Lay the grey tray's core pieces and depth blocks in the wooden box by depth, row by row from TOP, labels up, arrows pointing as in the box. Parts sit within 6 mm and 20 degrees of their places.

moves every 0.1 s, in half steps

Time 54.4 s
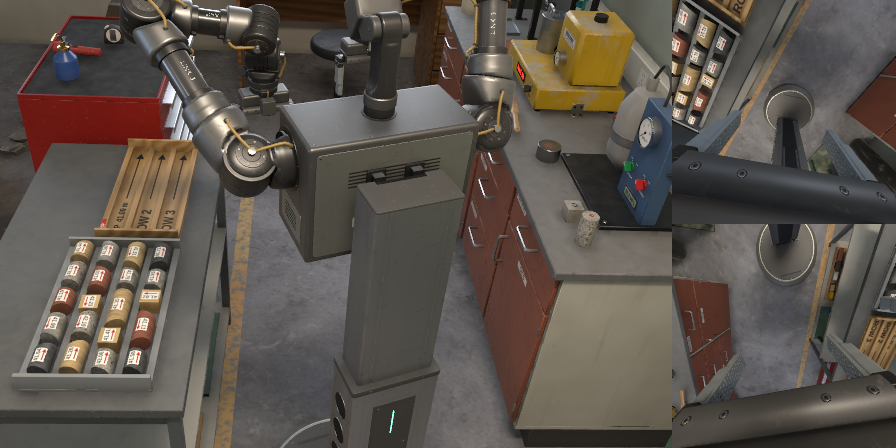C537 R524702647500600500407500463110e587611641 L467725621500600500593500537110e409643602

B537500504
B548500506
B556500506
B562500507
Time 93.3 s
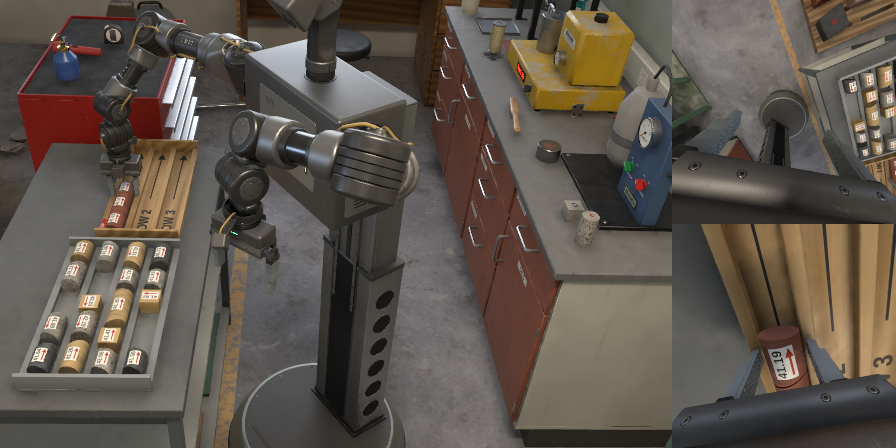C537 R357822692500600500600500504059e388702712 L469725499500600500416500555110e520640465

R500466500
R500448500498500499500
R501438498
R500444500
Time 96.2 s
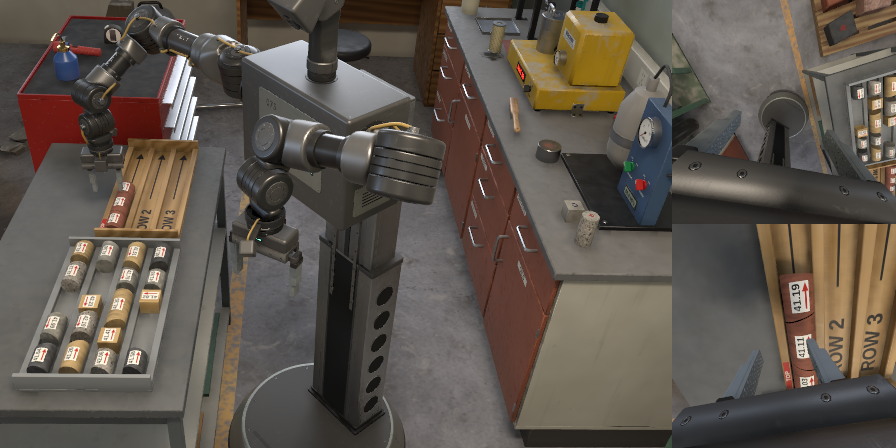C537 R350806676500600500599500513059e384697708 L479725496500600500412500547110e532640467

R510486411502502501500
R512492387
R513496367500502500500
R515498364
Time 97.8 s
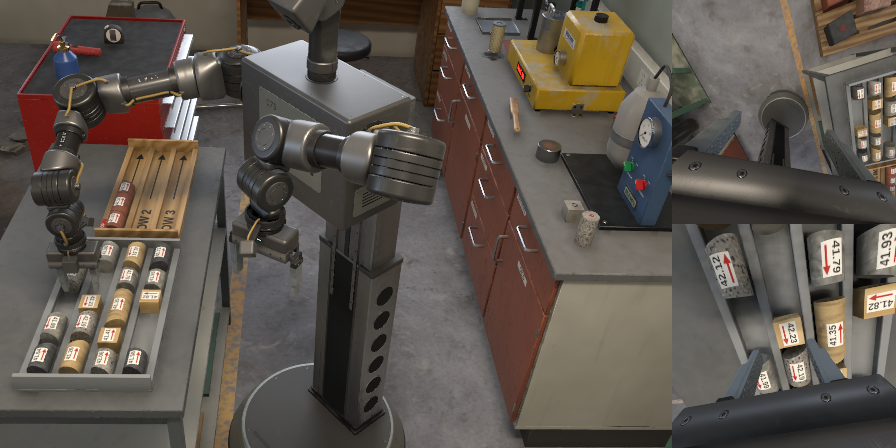C537 R362805566501600501600499507059e361707623 L479725496500600500412500547110e532640467

R517500360499502502500e544508364
R517500360499502502500
R516504367499502502500
R515508374499502502500
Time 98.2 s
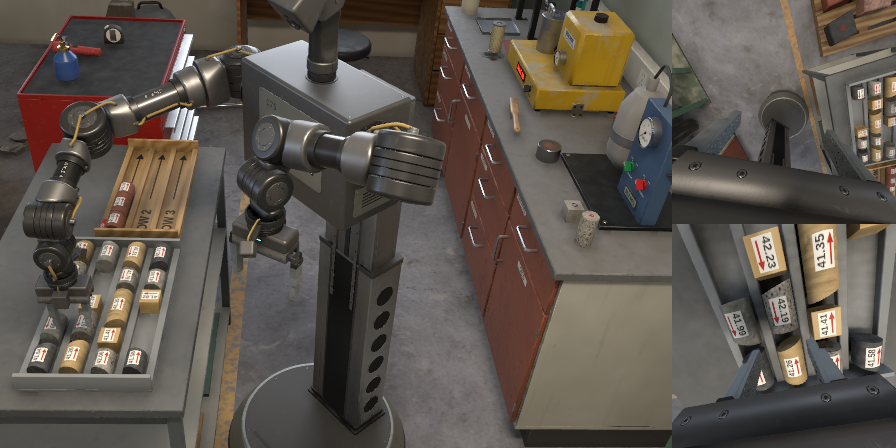C537 R366805538501600500600499505059e373709595 L479725496500600500412500547110e532640467

R511518407499502502500
R506522440
R500516472
R498506490
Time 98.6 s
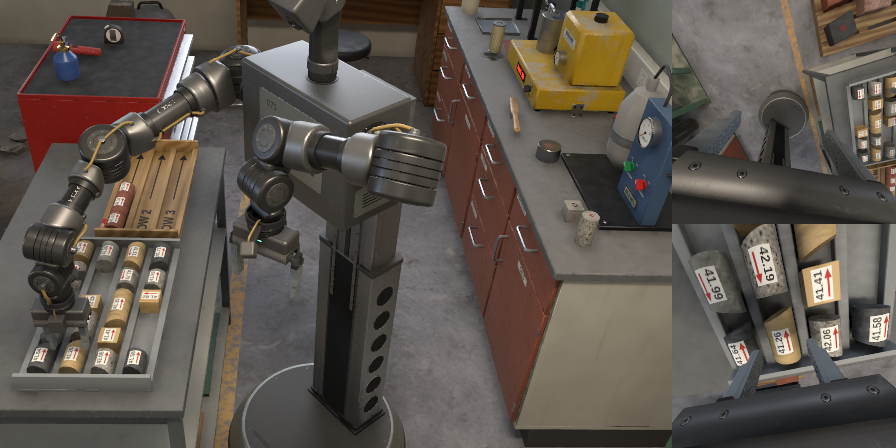C537 R367808526500600500600500504059e386713578 L480725495500600500412500547110e532640467

hold
R499500502
hold
R500508500
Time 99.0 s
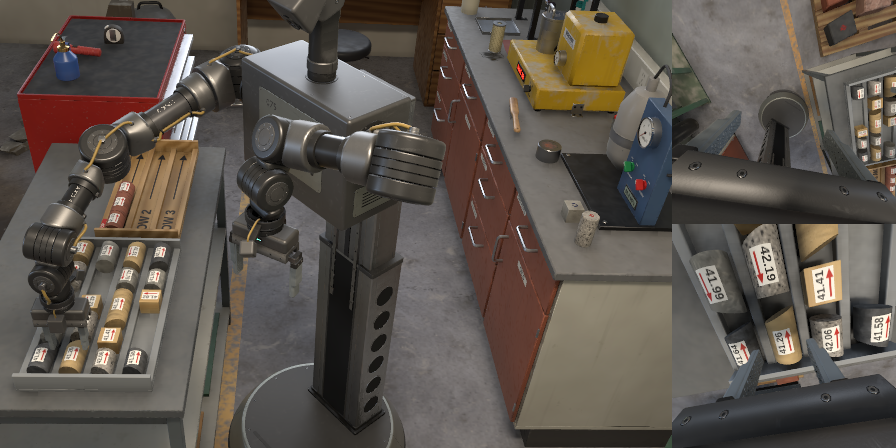C537 R367808526500600500600500504059e386713578 L479725496500600500412500547110e532640467

R500524503
R500540506
R500552503
R500552500
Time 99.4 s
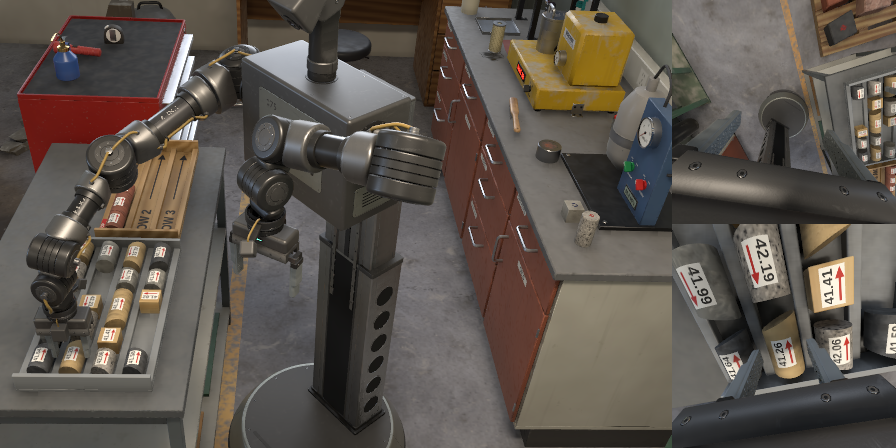C537 R367817527500600500600500504059e390718577 L479725496500600500412500547110e532640467

R500540500
R500524500
hold
hold
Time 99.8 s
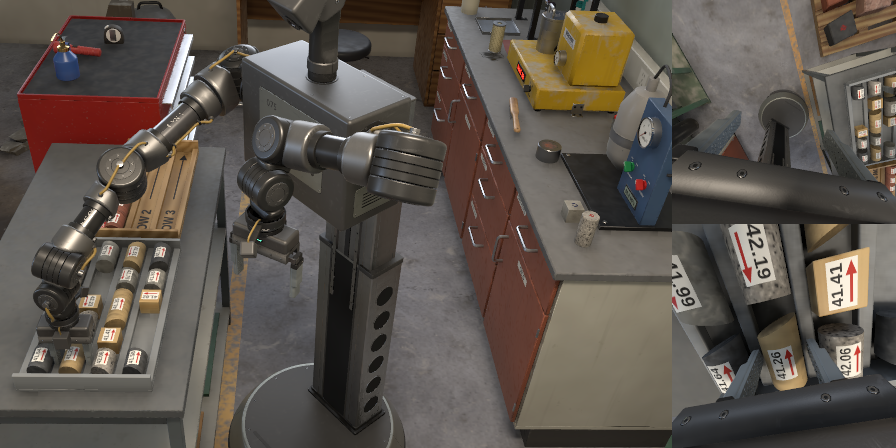C537 R367821527500600500600500505059e395723574 L479725496500600500412500547110e532640467

hold
R498500499500500500470
hold
hold
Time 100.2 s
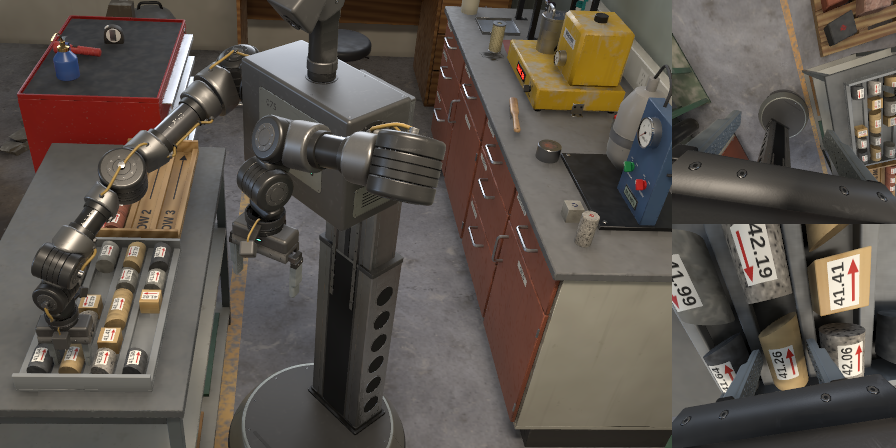C537 R367821527500600500600500504059e396724573 L479725496500600500412500547110e532640467

hold
hold
hold
hold
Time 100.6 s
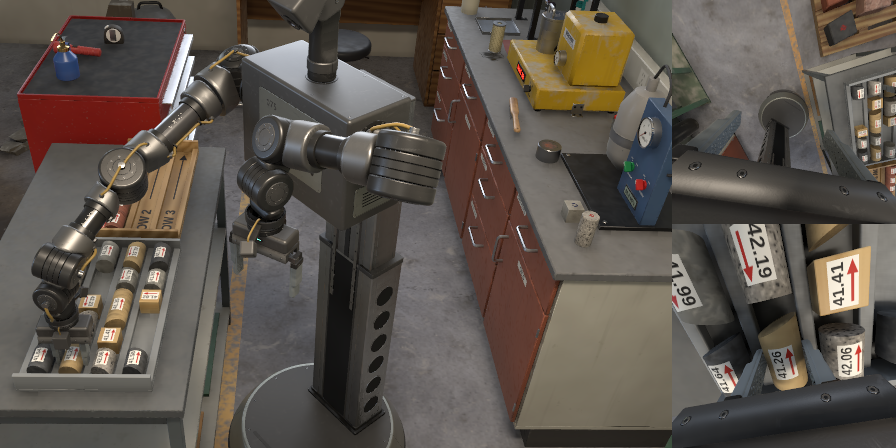C537 R367821527500600500600500505047e396724573 L479725496500600500412500547110e532640467

hold
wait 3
R500500503
hold
hold
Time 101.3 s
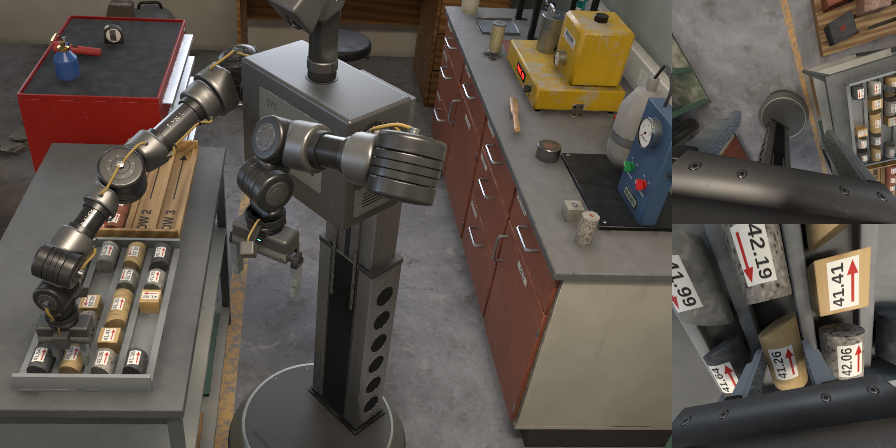C537 R367821527500600500600500504047e395723574 L479725496500600500412500547110e532640467

R500500503
hold
hold
R502474501
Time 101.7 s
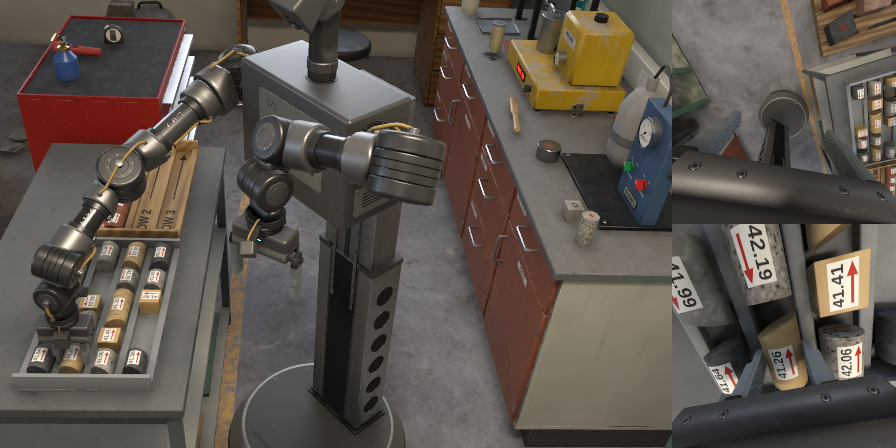C537 R367821527500600500600500505047e395723574 L479725496500600500412500547110e532640467

R500446500
R496412499
R499400510e438426536
R498412546e419430571
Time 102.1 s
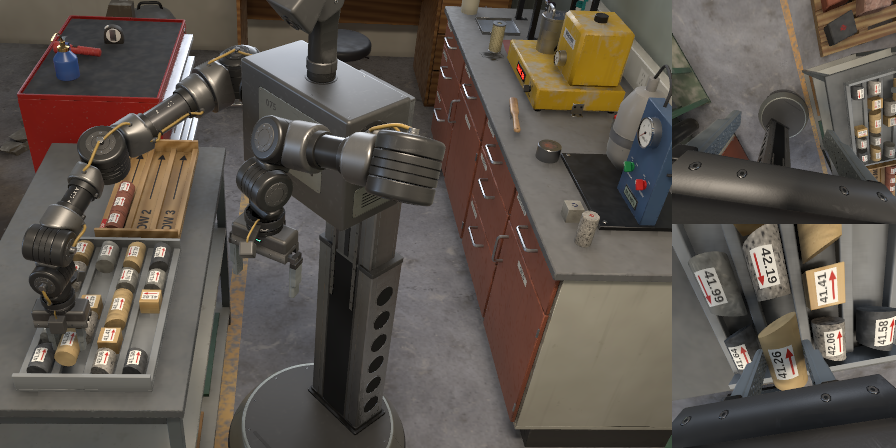C537 R367807528500600500600500504047e384712581 L479725496500600500412500547110e532640467

R498438590
R492466624
R490484636
R492496643
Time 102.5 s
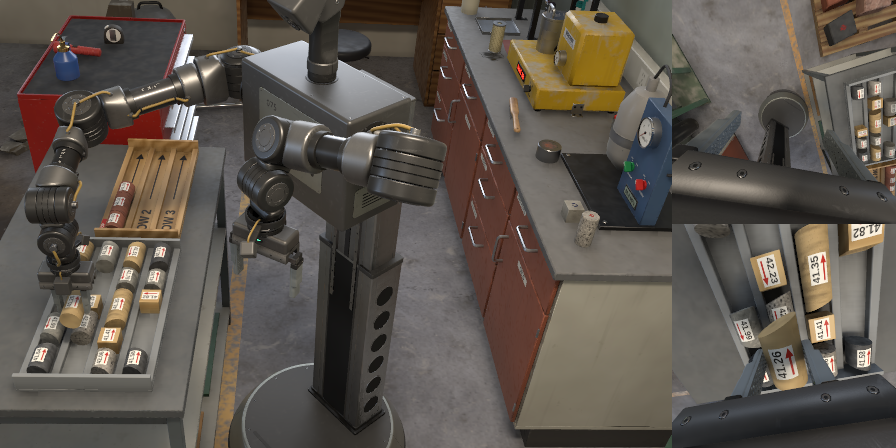C537 R365799549499600499600501505047e367706605 L479725496500600500412500547110e532640467

R494498644
R495498642e466492633
R495498642e476488634
R495498640e487490630
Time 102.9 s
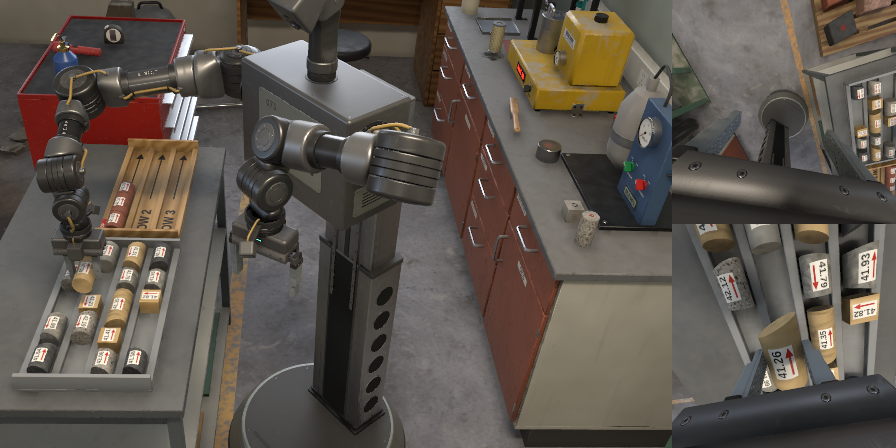C537 R364798577500600500600501505047e359704632 L479725496500600500412500547110e532640467

R492500643e497494634
R492500640e506488636
R492500640500502500500
R493498641
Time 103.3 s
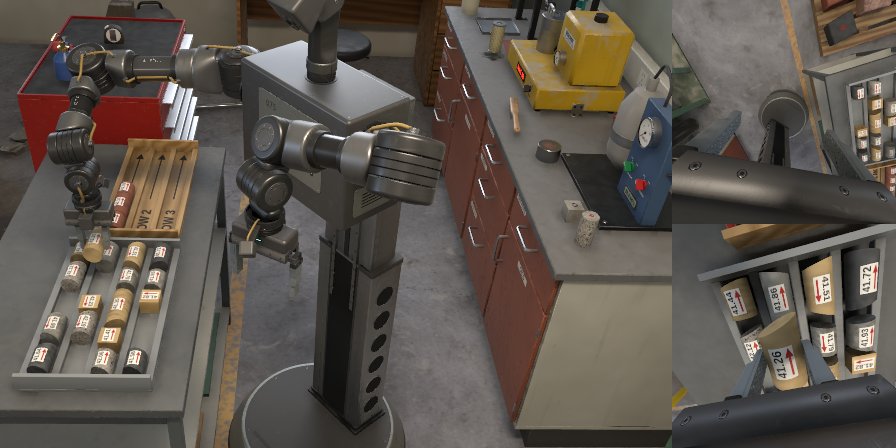C537 R362799602500600500600500504047e360702660 L479725496500600500412500547110e532641467

R495496637
R493498638
R493498638
R493498635
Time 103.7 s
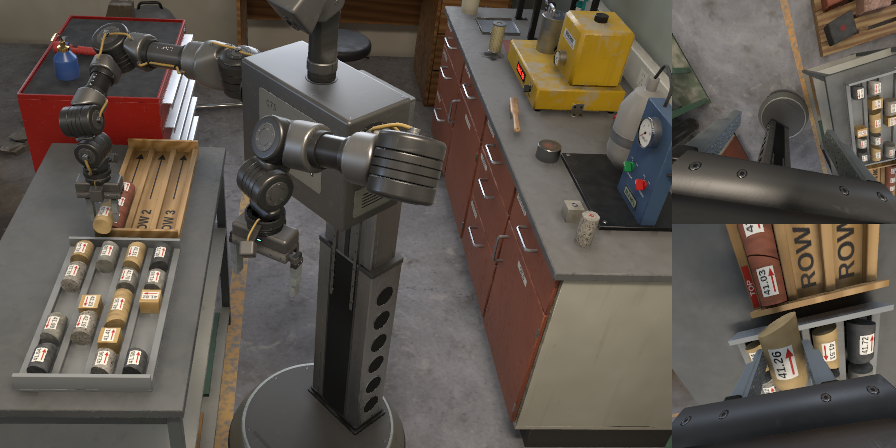C537 R360799634500600500600500504047e370700687 L479725496500600500412500547110e532641467

R492498637
R492498637
R493498638
R493498638
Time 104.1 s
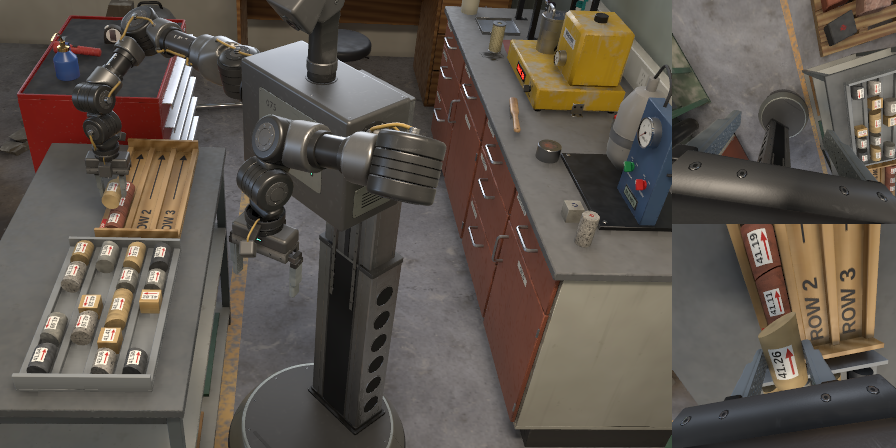C537 R359799663500600500600500504047e384697708 L479725496500600500412500547110e532641467

R493498638
R493498638
R491500634e556488545
R493508630e543494533
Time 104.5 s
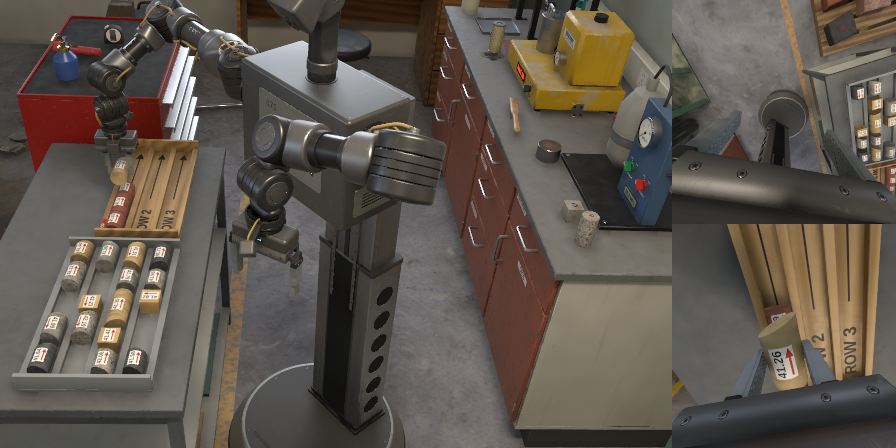C537 R357799691500600500600500504047e397693719 L479725496500600500412500547110e533641467

R493518617e529498519
R495528587
R497534553
R499522520
